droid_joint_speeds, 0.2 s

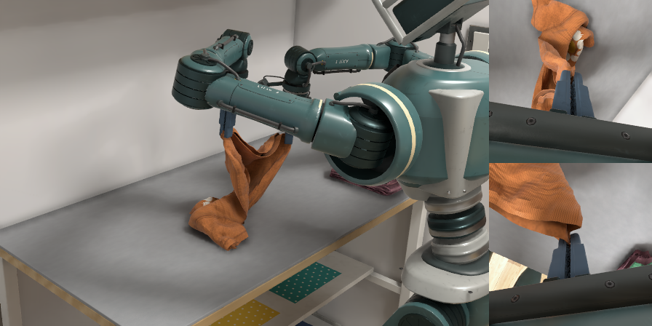R joints 91 31 -89 102 -94 90 25, 464 -92 966, 10 0 -99, 72 -69 7, 3. L joints 105 32 -96 97 98 -89 -19, 485 120 1029, 10 1 -99, 99 12 10, 3. Torso joints 382. Base. Camera -539 1206 1545, 62 -70 -37, -74 -67 4

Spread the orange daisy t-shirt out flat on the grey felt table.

[0.20, 0.17, 0.14, 0.31, 0.17, 0.18, -0.39, 1.00, 0.14, 0.15, 0.10, 0.32, 0.08, -0.12, 0.11, 0.98, 0.000, 0.000, 0.000, 0.00]
